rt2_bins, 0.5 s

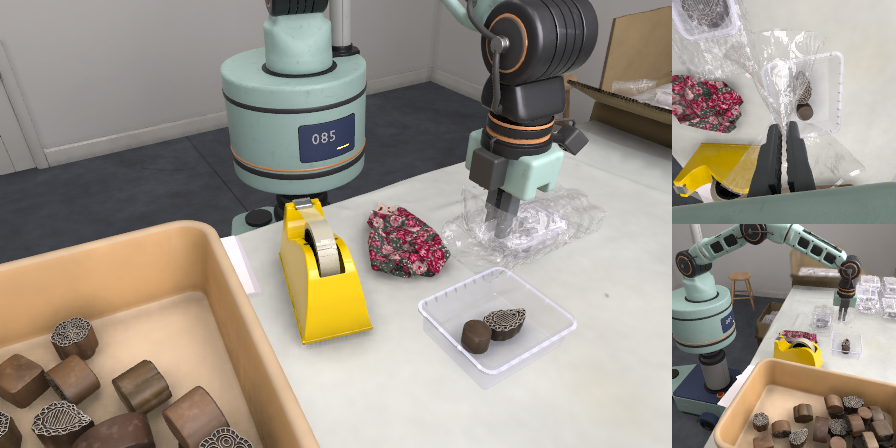R 744 -106 125, -1 1 -100, 100 2 -1, 5. Camera 1056 -502 473, -71 41 -57, 51 86 -1

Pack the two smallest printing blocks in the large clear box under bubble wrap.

0 143 124 111 128 128 128 255
